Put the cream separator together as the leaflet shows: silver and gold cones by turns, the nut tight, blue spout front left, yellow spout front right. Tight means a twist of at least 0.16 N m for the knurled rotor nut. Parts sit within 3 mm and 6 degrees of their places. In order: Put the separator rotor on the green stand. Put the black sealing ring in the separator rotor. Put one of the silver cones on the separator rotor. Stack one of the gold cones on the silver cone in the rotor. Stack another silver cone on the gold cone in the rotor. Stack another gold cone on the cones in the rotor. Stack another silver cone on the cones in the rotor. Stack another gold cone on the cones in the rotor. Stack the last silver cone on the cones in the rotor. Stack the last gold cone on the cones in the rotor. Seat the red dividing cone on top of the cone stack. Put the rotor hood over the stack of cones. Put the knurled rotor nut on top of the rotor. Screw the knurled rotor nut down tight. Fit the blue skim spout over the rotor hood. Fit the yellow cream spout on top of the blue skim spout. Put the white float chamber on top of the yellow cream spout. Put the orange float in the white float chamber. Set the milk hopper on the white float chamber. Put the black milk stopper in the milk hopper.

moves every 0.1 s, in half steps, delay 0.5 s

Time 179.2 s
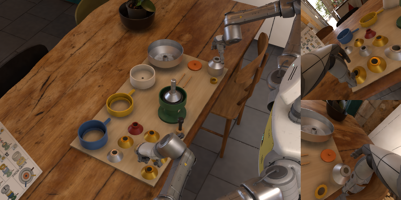C546 R584817631500600500482500598104t509489633i525611635m507613635r489544572e665725595 L495830472501600501586500450024t515477622i517422623m507453580r489457571e506773370

L500512498502498500500
L500526498
L500528498
L502524498t500498500i500502500
L502514498t501495500i501505500
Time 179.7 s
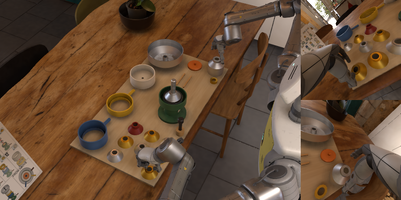C546 R584818631500600500482500598104t509489633i525611635m507613635r489544572e665724595 L494834470500600500586500450024t515477622i517422623m507453580r489457571e507774368

L502508498
Lt501495500i501505500
Lt500499500i499500500
Lt500497499i500504499
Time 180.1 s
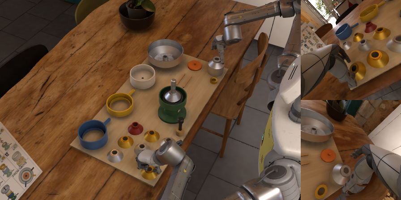C546 R584817631500600500482500598104t509489633i525611635m507613635r489544572e665724595 L494838470500600500587500450024t515477622i517422623m507453580r489457571e508778368

Lt500495499i500505498m500500497r500500497
Lt500495499
Lt500495499m500500496r500500497
Lt500495499i501505499m500500497r500499497
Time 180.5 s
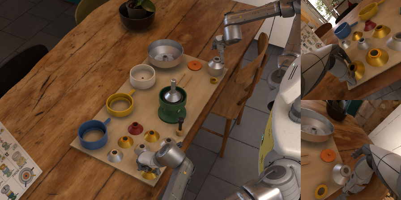C546 R584817631500600500482500598104t509489633i525611635m507613635r489544572e665724595 L494840470500600500587500450018t516473622i518426624m507453580r489457571e508780368

Lt500495499
L500498498
L502482500
L504462504t500495499i500504499m500500499
L506432508t500496499i500504499r500500499e487454513
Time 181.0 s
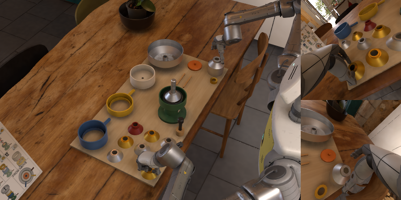C546 R584817631500600500482500598104t509489633i525611635m507613635r489544572e665724595 L494840470500600500587500450017t516473622i517426623m507453577r489456568e508780368

L505406512t500495499i501505499m500500497r500499497e483430517
L507388516t500496500i501504499
L509386518t500495499i501505498m500500497r500499497
L509386522t500494499i501506498m500499497
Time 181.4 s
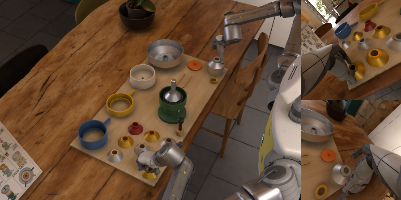C546 R584818631500600500482500598104t509489633i525611635m507613635r489544572e665724595 L494839470500600501587500450012t516470622i518430623m507453575r489455566e508779368

L511390527t500493498i501507497r500499498
L516394539t500492498i501508497m500499498e492422550
L522404555t500495498i501505498
L527418571t500497499i501503499
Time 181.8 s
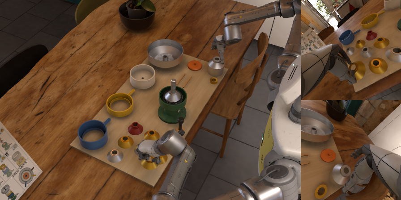C546 R584818631500600500482500598104t509489633i525611635m507613635r489544572e665725595 L495821473500600501587500450012t516469622i518430623m507453572r489455563e505767371

L530434583502500500500t500497499m500500501r500501501
L534450594504500498500t500497499
L538464598504500498500t500495499i500505499
L538478600504500498500t500494499i500506498e509482609
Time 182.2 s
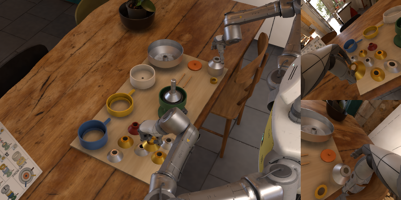C546 R584817631500600500482500598104t509489633i525611635m507613635r489544572e665724595 L497798480500600501587500451012t516469622i518430623m507452569r489454561e503751378

L539488604504500498500t500493498i501507497m500500499r500499499e513490607
L539494604506500498500t500492498i501508497e519496607
L537496604t501491497i502509496
L537498604506500500500t501490497i502510496
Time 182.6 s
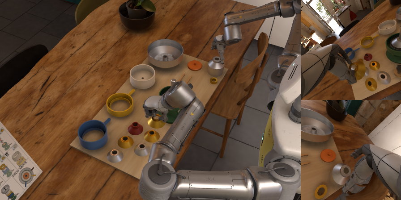C546 R584818631500600500482500598104t509489633i525611635m507613635r489544572e665724595 L503784498501600501587500450012t516469622i518430623m507451569r489454562e501741397

L539498604506500500500t501490497
L538498600506500500500t501490497
L534498594506500500500t500490497r500500499e544500586
L525498569t500490497m500500499
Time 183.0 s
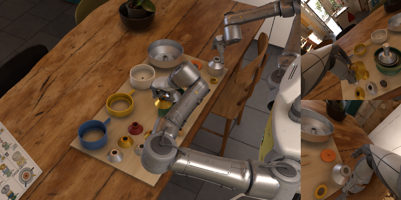C546 R584817631500600500482500598104t509489633i525611635m507613635r489544572e665724595 L510781521503600503587499451012t516469622i518430624m507451568r489454561e504738420

L516498543504500500500t500490497
L507498518t500490497
L502498504504500500500t500492498i501508497
L502498498t500495499i501505498
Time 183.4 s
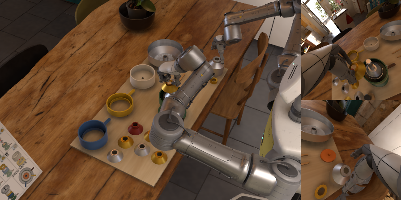C546 R584818631500600500482500598104t509489633i525611635m507613635r489544572e665724595 L518781544504600505587499451012t516469622i518430624m507451568r489453561e511738442

Lt500496499m500500501r500500501
Lm500500502r500501502
Lt500496498
L500502496t500496498i500504498m500501502
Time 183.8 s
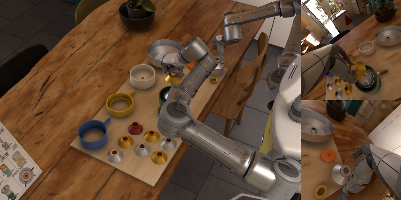C546 R584818631500600500482500598104t509489633i525611635m507613635r489544572e665724595 L521781555504600507587499451012t516469622i518430624m507451567r489453560e516738452

L500520494
L502540494500502500500
L502544496
L502534496
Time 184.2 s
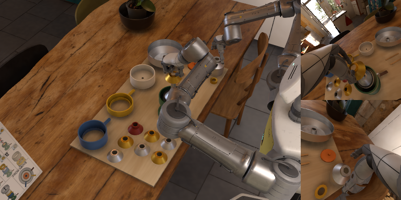C546 R584817631500600500482500598104t509489633i525611635m507613635r489544572e665724595 L521781555504600508587500451012t516469623i518430624m507451568r489454561e516738452

L500534494506500496500
L500542494510500492500
L498562494516500491500t500496500i501504499e481560477
L498572494521500489500t500496500e479570471
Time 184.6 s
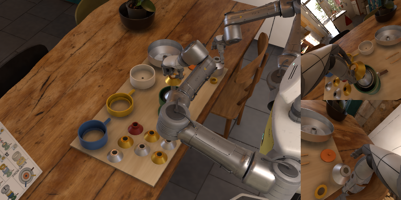C546 R584817631500600500482500598104t509489633i525611635m507613635r489544572e665724595 L521785555504600508587500450012t516469622i518430623m507452570r489454562e515741451

Re498506504 L500564494514500491500t500495499e487558479
L502544496t500497499i500502499
L502522498502500500500t500499500i500501500
L502508498t500501500i500499500
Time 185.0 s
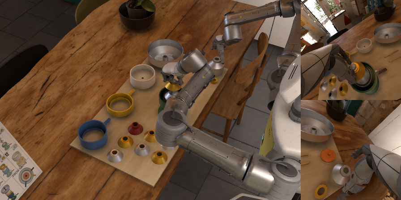C546 R585817631500600500482500598104t509489633i525611635m507613635r489544572e665724595 L521794555507599511586500450011t517469622i518431623m507452570r489454562e513748449

hold
Lt500502500i500499500
Li500498500
Lt499504500i499496500
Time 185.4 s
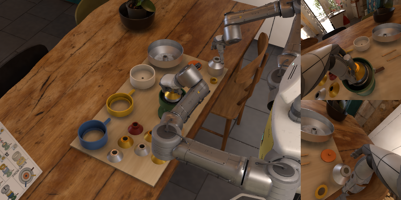C546 R584817631500600500482500598104t509489633i525611635m507613635r489544572e665725595 L521807554512597521587500450011t516469622i518431623m507452570r489454562e510760445

Lt499506500i499493500m500500503r500501503
Li499494500m500501506r500501505
Lm500500507r500501506
Li500498500m500500506r500501506
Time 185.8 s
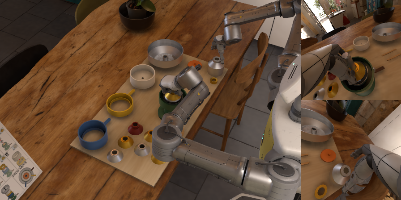C546 R584817631500600500482500598104t509489633i525611635m507613635r489544572e665725595 L521808555512597521586500450013t516470622i518430623m507452570r489454562e510761444

L496492490
L491482480m500500502
L476480457r500500501
L459486432
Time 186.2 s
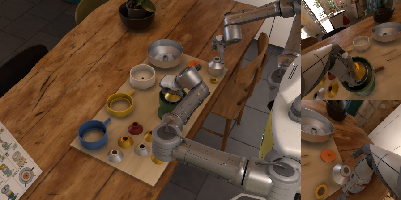C546 R584817631500600500482500598104t509489633i525611635m507613635r489544572e665725595 L521808555512597521586500450022t515476622i517423623m507453575r489456566e510761444

L442496419498498500500t500501500e469496427
L432504421496496502500e473492431
L427512427492494504500e481494435
L425518433490492504500e484498445
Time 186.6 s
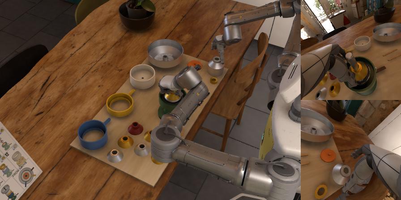C546 R584818631500600500482500598104t509489633i525611635m507613635r489544572e665725595 L520806552512597521587500450023t515477622i517422623m507453580r489456571e509760443

Re494498504 L421518434492492504500
L421522434492492504500
L421518434492492504500
L421526434492492504500
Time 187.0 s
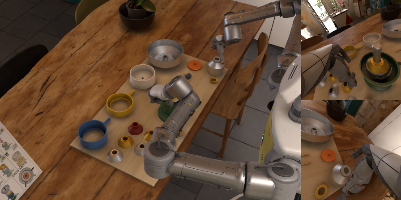C546 R584818631500600500482500598104t509489633i525611635m507613635r489544572e665725595 L507807535510597520588500452024t515477622i517422623m507453580r489456571e504759427

L421518436492492506500
L423520434492492506500
L423524434492492504500
L423532436490492504500
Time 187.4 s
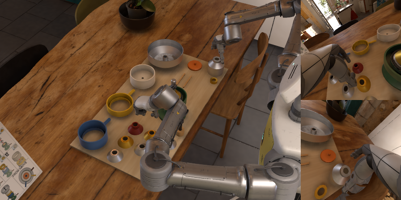C546 R584817631500600500483500598104t509489633i525611635m507613635r489544572e665724595 L490811521507599514590499457024t515477622i517422623m507453580r489456571e501758414

L431546443492492506500e499514482
L438560447492492506500
L454560460494494504500
L469552473496496504500
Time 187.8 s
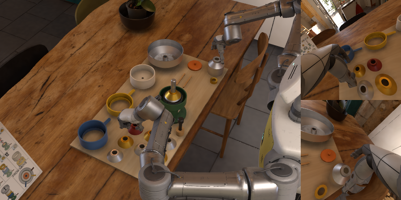C546 R584818631500600500482500598104t509489633i525611635m507613635r489544572e665725595 L473816507504600508593500462024t515477622i517422623m507453580r489456571e500760404

L485536483
L494516492500498502500
hold
hold
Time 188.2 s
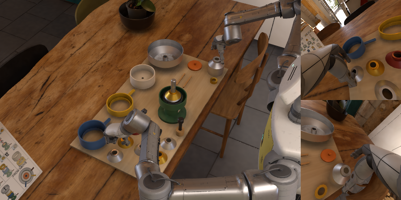C546 R584818631500600500482500598104t509489633i525611635m507613635r489544572e666726595 L459827495501600501595499467024t515477622i517422623m507453580r489456571e500763398

L502500498
L504512498
L506524498
L504526498
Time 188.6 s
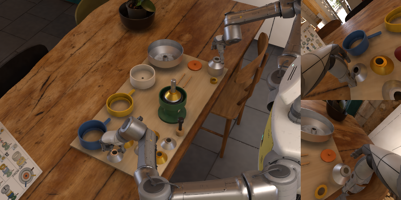C546 R584817631500600500482500598104t509489633i525611635m507613635r489544572e666725595 L455834492500600500595500469024t515477622i517422623m507453580r489456571e501768397

L502522498t500498500i500501500
L502514498t501495500i500504501
L502506498t501495500
L500502498t501495500i501505500
Lt501495500i501506500
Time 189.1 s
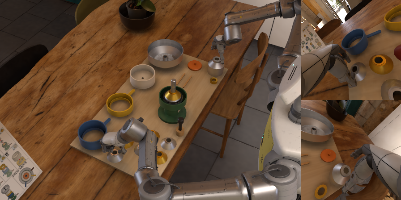C546 R584817631500600500482500598104t509489633i525611635m507613635r489544572e666725595 L456837492500600500595500469024t515477622i517422623m507453580r489456571e501770397

Lt500498499i500502499
Lt501495499i501506498m500500499r500500499
Lm500500497r500500497
Lt501494499m500500496
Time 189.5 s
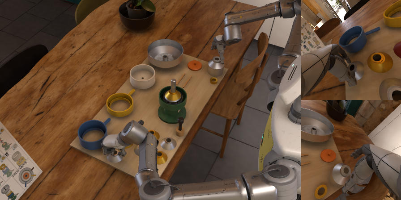C546 R584817631500600500482500598104t509489633i525611635m507613635r489544572e666725595 L456840492500600500595500469018t516473622i517425624m507453580r489456571e501773398

Lt500495499i500505498r500500497
Lt500495499m500500497r500499497
L502498498t500496499
L504484498e498484508
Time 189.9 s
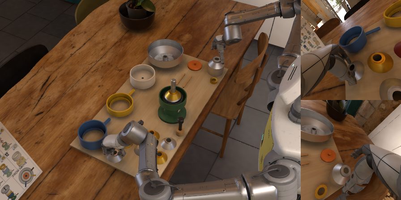C546 R584817631500600500482500598104t509489633i525611635m507613635r489544572e666725595 L456840492500600500595500469016t516472622i518427624m507453579r489456570e501773398

L506466500
L508436504t500496500i500503500
L512416507t500495499i501504499m500500498r500500498
L516398511t500495499m500500497r500499497
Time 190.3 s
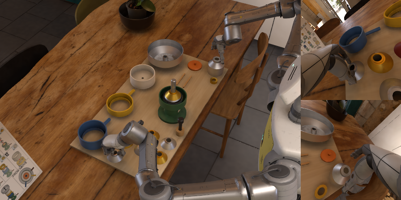C546 R584817631500600500482500598104t509489633i525611635m507613635r489544572e666725595 L456840493500600500595500469014t516471622i518428623m507453575r489456566e501773398

L517396513t500494498i501506498m500500497e497432512
L517392513t500493498m500500497r500499497
L519392515t500492498i501507498m500499497
L527400521t500492498i501509497
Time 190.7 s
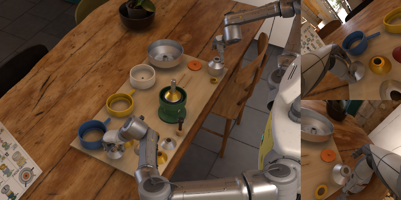C546 R584818631500600500482500598104t509489633i525611635m507613635r489544572e665725595 L457831493500600501595500469011t516469622i518430623m507453574r489455566e501768398

L537404532t500492498
L550416542t501490497i502510496e508448544
L560426551500502498500t501491497i502509497r500499499e512448555
L565442557500506498500t500494498i501506498m500499499
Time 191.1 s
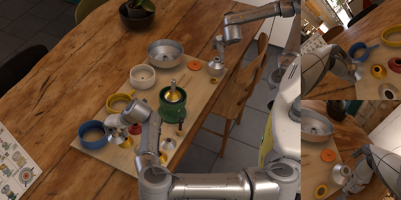C546 R584818631500600500482500598104t509489633i525611635m507613635r489544572e665724595 L460809497500600501595501469011t517469622i518430623m507453570r489454562e500754399

L571456561502510498500t500496499i500505499m500499500
L575470563504510498500t500496499m500500501r500501501
L577480566504510498500m500501502r500501502
L579488568504508498500t500495499i501505498
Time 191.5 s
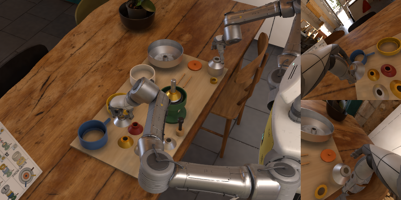C546 R584818631500600500482500598104t509489633i525611635m507613635r489544572e665724595 L468790505500600501595500469011t517469622i518430624m507452568r489454561e501743404

L579494570504508498500t500495499e519494569
L579498570504508498500t500495499e523494571
L581498568504508498500t500494498i501506497
L581500568504508498500t500495498i501505498
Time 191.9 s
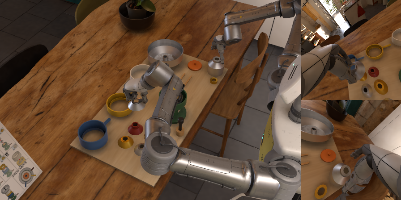C546 R584817631500600500482500598104t509489633i525611635m507613635r489544572e665725595 L483782519501600502593500463012t517469622i518430624m507451569r489454561e503737416

L577498568504508498500t500494498i501506497m500500499r500500499
L575498565504508498500t500495498i501505498
L569498559504508500500t500494498i501506497e535498564
L552498542504506500500t500495499i501504498
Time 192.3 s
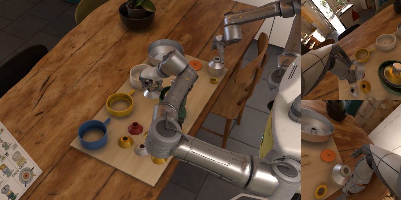C546 R584818631500600500482500598104t509489633i525611635m507613635r489544572e665725595 L500781535503600504590500457011t516469623i518430624m507452570r489454562e507735430

L533496524t500494499i501505498
L518498511t500495499
Lt500496498m500500501r500500501
Lt500495498
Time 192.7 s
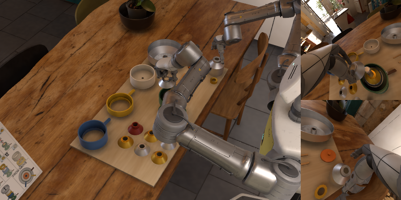C546 R584818631500600500482500598104t509489633i525611635m507613635r489544572e665725595 L516781550504600506588499452011t517469622i518430624m507452569r489454561e513736445

Lt500495499
hold
hold
L500520494500502500500
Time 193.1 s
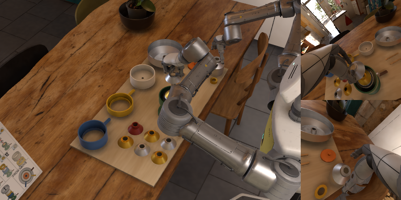C546 R584817631500600500482500598104t509489633i525611635m507613635r489544572e665725595 L522781556504600507587500451011t516469623i518430624m507452569r489454561e517735452

L500540492
L500542494
L500532496502500500500
L500530496504500498500
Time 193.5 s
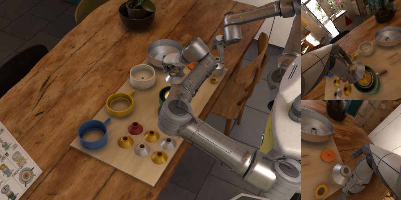C546 R584817631500600500482500598104t509489633i525611635m507613635r489544572e665725595 L522781556504600507587500451011t516469623i518430624m507452570r489454562e517735452

L500538496508500494500t500495498m500500501
L498554494517500489500e479554477
L496568492523500487500e474568465
L498558494516500491500t500494498m500500499
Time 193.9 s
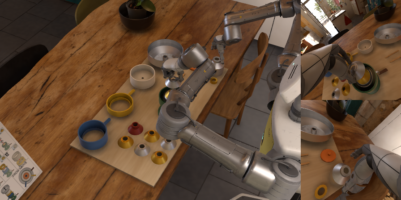C546 R584817631500600500482500598104t509489633i525611635m507613635r489544572e665725595 L522789555504600507586500450011t516469623i518430624m507452570r489454562e516740451

L500540496t500496499i500503499
L504520498t500499500i500501500m500500499
L502510498t500501500i500499500m500500501
hold
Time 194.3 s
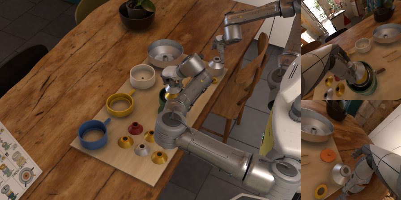C546 R584817631500600500482500598104t509489633i525611635m507613635r489544572e665724595 L522799555510598516586500450012t516469622i518431624m507452570r489454562e513747448

Lt500501500i500498500
Lt500502500i500498500
Lt499504500i499496500
Lt499507500i499493500m500501503r500501503
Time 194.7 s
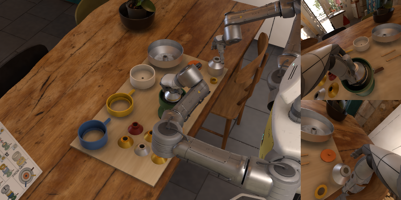C546 R585817631500600500482500598104t509489633i525611635m507613635r489544572e665725595 L522807555512597521586500450012t516469622i518431624m507452569r489454562e511756445

Lm500501506r500501505
Lm500500506r500501506
Lt500501500m500500505r500501505
L496490490m500500504r500501504
L491482478
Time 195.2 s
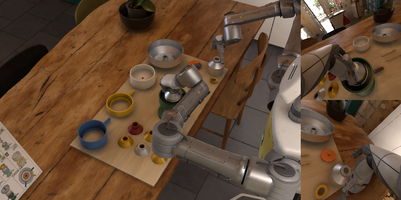C546 R584818631500600500482500598104t509489633i525611635m507613635r489544572e665725595 L521807555512597521586500450016t516472622i518428623m507452571r489454562e511756445

L478480455
L463488428i499499500e469494433
L458500408498500502500e466496416
L464514400494500504500r500500501e472500419
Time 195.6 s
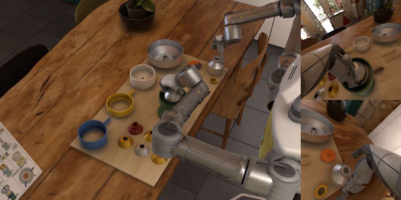C546 R584817631500600500482500598104t509489633i525611635m507613635r489544572e665725595 L521807555512597521586500450024t515477622i517422623m507453577r489456569e511756445

L474524401490500506500e479502427
L480532401488500505500e485502431
L483536399486500505500
L483536399486500505500
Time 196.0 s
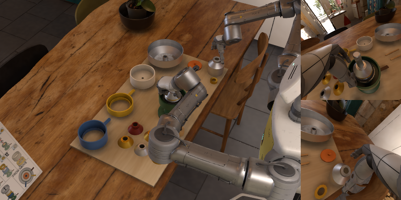C546 R584818631500600500482500598104t509489633i525611635m507613635r489544572e665725595 L517804546512597521587500450024t515477622i517422623m507453580r489456571e506755436

L482540401486500507500
L484546403486500507500e493508436
L486558411488500505500e499516440
L488568421490500506500
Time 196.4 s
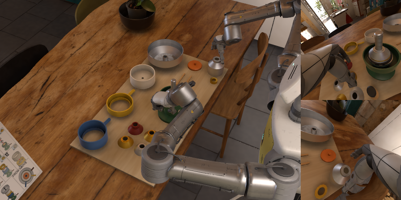C546 R584818631500600500482500598104t509489633i525611635m507613635r489544572e665725595 L511809525508598516587501450024t515477622i517421624m507453580r489456572e501755418

L491568438492500504500
L494558458494500502500
L497540476496500502500
L500518490
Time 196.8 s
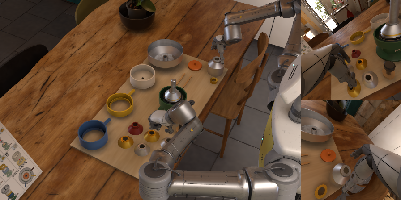C546 R584817631500600500482500598104t509489633i525611635m507613635r489544572e665725595 L507818504503600507587500450024t515477622i517421624m507453580r489456572e500757402

hold
hold
L502500498
L502512496
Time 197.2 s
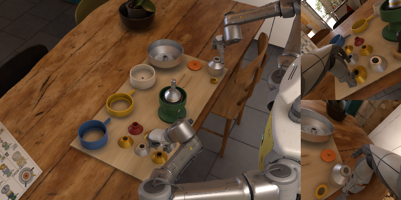C546 R584817631500600500482500598104t509489633i525611635m507613635r489544572e665725595 L505831490501600501587500450024t515477622i517421624m507453580r489456572e501765393

L502524496
L502526498
L502522498t500498500i500502500e502512506
L502514498t501495500i501505500
